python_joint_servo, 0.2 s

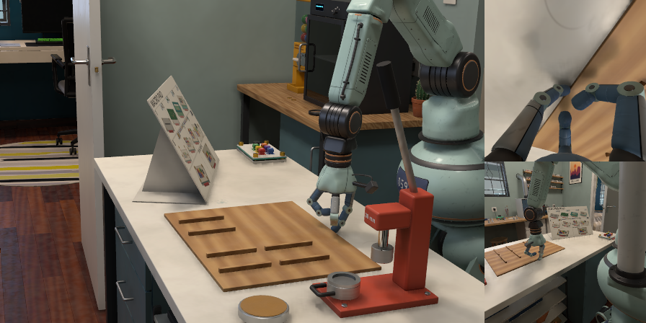R joints -24 37 116 -8 21 31, 378 184 15, -1 0 -100, 100 3 -1, 10, tips 0 1 147, 16 9 108, -17 9 108. Torso joints 285. Base. Camera 1094 1587 590, -32 -91 -26, -95 32 2
arm.servo_j([-0.427, 0.648, 2.019, -0.147, 0.373, 0.535])
arm.gripper.move(0.010)
arm.move_thumb(0.000, 0.001, 0.147)
arm.move_index(0.016, 0.009, 0.108)
arm.move_middle(-0.017, 0.009, 0.108)
torso.move(0.285)
base.move(0.000, 0.000, 0.000)

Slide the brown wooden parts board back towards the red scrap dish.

arm.servo_j([-0.416, 0.661, 1.979, -0.139, 0.394, 0.515])
arm.gripper.move(0.012)
arm.move_thumb(0.000, 0.005, 0.144)
arm.move_middle(-0.016, 0.009, 0.108)
